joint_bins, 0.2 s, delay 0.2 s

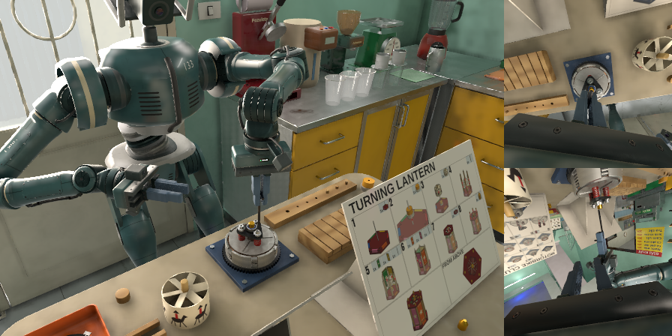R joints 1 56 -17 137 -156 18 -150, 443 -146 1012, 78 63 0, -63 78 -1, 22. L joints 103 3 -97 58 -75 92 30, 540 -10 998, 0 1 -100, -42 -91 0, 5. Torso joints 349. Base. Camera 1049 -415 1456, -69 52 -51, 60 80 1

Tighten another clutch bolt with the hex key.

128 128 128 128 128 128 128 52 130 127 124 126 133 125 213 0 128 128 128 128
